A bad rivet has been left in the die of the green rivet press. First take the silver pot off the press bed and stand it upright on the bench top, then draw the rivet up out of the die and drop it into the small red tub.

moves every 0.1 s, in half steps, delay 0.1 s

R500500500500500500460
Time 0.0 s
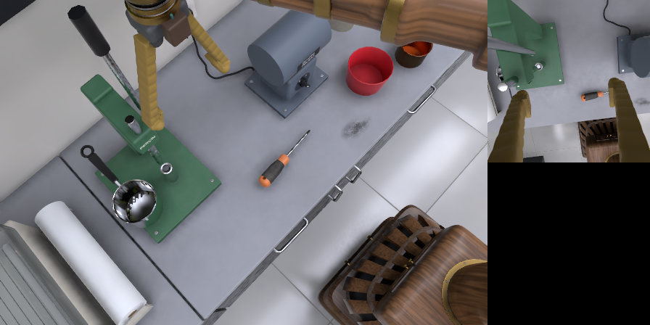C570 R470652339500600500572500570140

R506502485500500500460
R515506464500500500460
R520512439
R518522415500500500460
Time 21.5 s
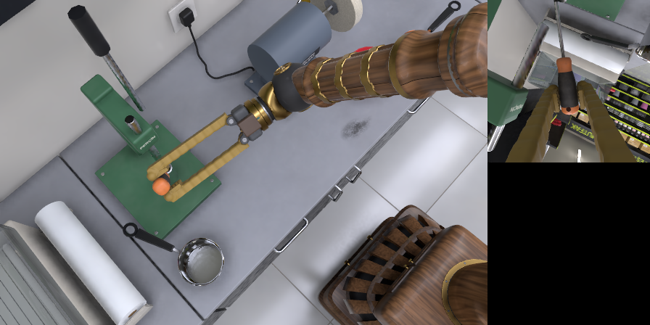C570 R451682305417520448554554435031

hold
R498500498
hold
hold
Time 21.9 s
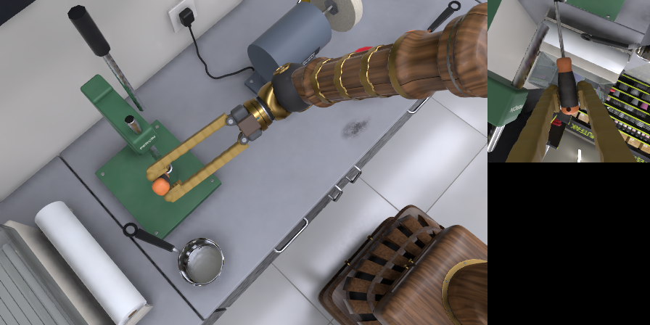C570 R451682305417521448554554435031

R500500498
R499500496
hold
hold
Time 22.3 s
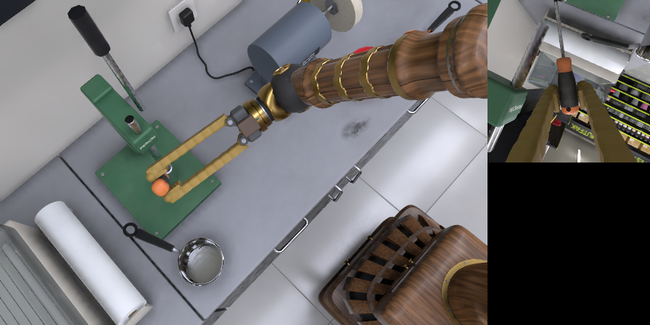C570 R451682304417521448554554435031

hold
R502490500
R504484499
R506488497
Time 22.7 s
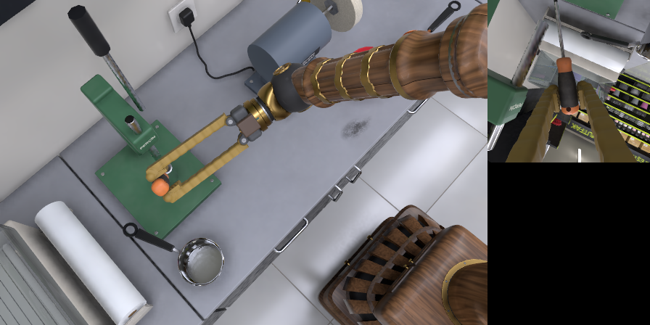C570 R451681304417520448554553435031

R509496493
R513498490
R513498490
hold
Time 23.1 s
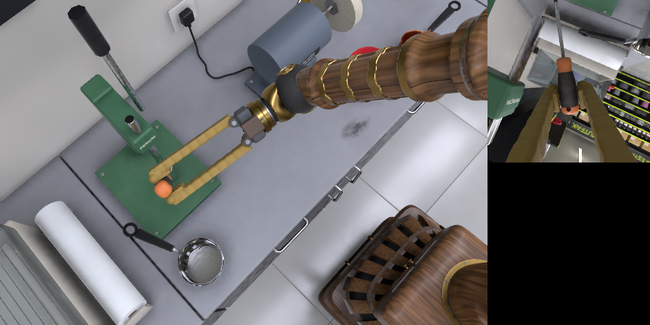C570 R453680303417520448554553435031

hold
R500500500
hold
hold
R494498499500508500500
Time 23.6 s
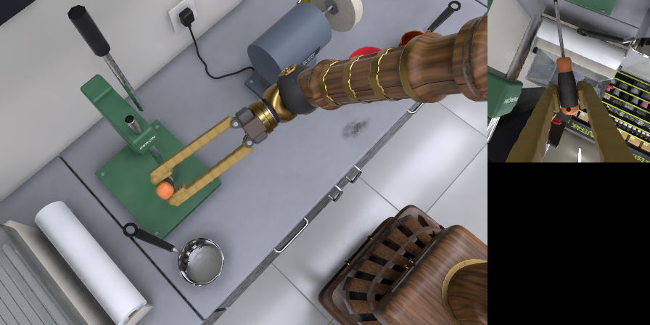C570 R454680302417520448554553435031

R487498496500516500500
R481500495502524500500
R479500495502528500500
R483500494500524500500
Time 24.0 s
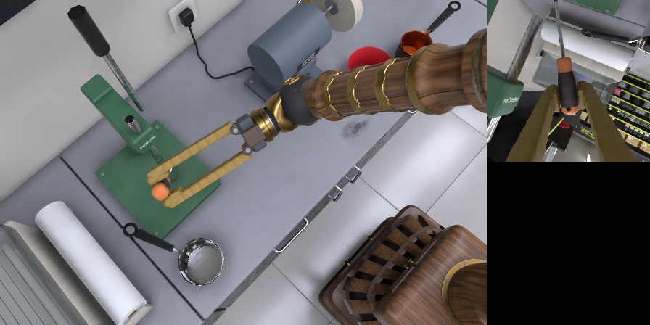C570 R451680302412520456547553430031

R487500496500518500500
R494504499500510500500
R498506500
R500508502
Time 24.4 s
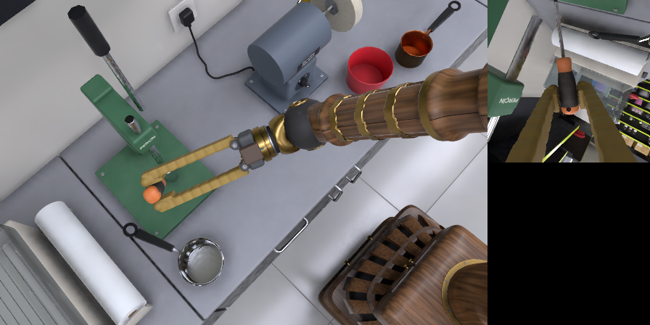C570 R448681301407520469537553424031

R498506502
R500508500504500499500
R501510494506500501500
R501512490508502501500
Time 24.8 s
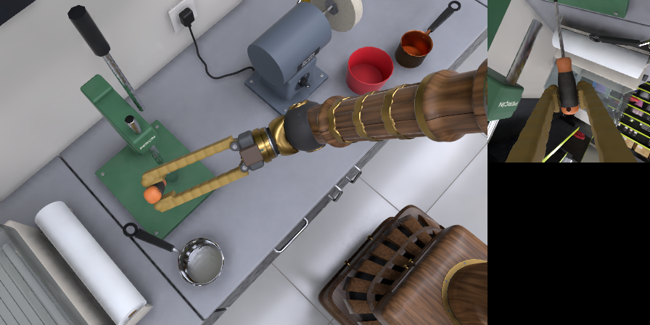C570 R448682301407521469537555425031

R500512488510500501500
R500510488510500501500
R502508488510500501500
R502508488510500501500
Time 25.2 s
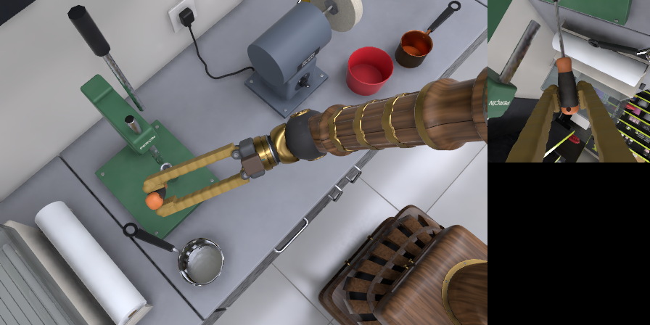C570 R448685299407522471536561429031

R502510488510498501500
R502510488510498501500
R500508488510500501500
R501506490508500501500
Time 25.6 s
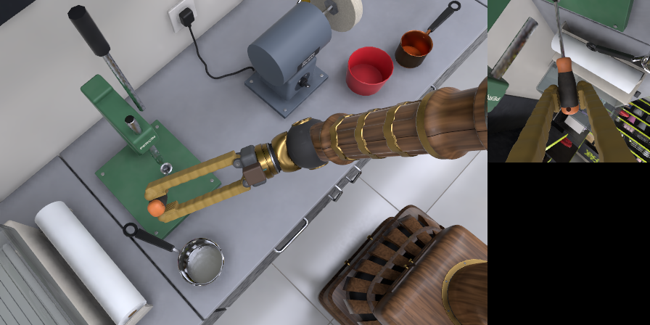C570 R449687296407523473535567435031

R501504492506500501500
R501502496506500501500
R501500496506500501500
R500500498
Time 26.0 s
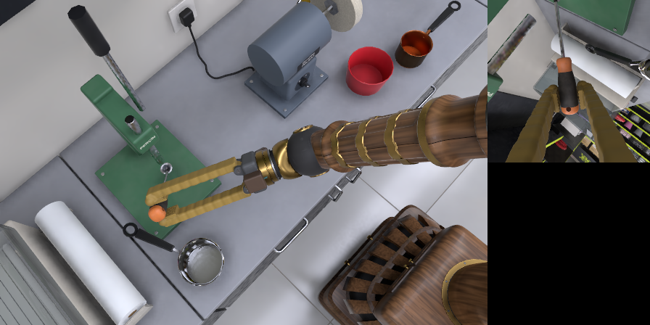C570 R449688294406524474535571438031

hold
hold
R500496502
hold
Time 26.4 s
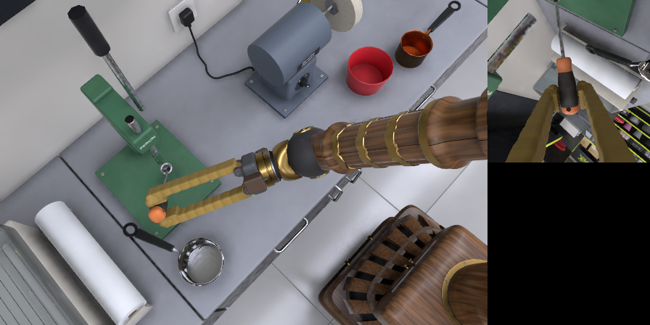C570 R449689294406524475535572439031

R498496502
hold
hold
R500498502
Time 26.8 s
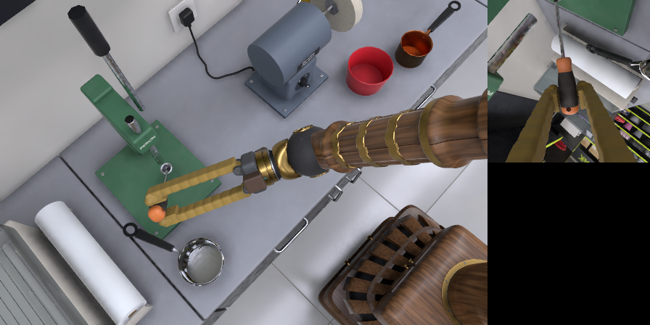C570 R448688294406524475535571439031

hold
hold
hold
hold
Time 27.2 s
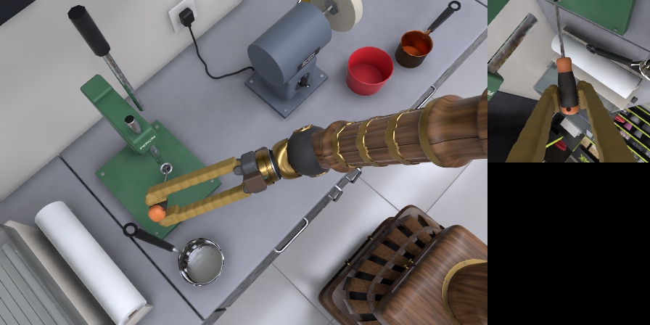C570 R449688294406524475535571439031

hold
hold
hold
R500496502
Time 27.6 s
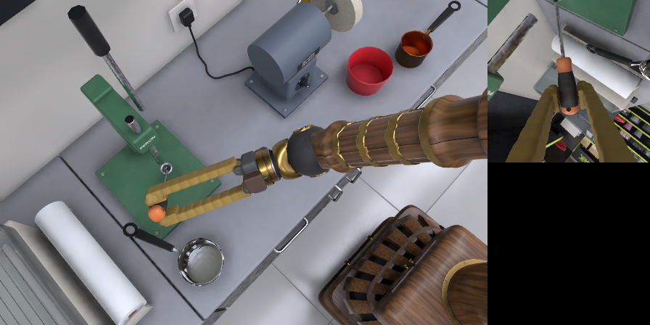C570 R449688294406524475535571439031

hold
hold
hold
hold
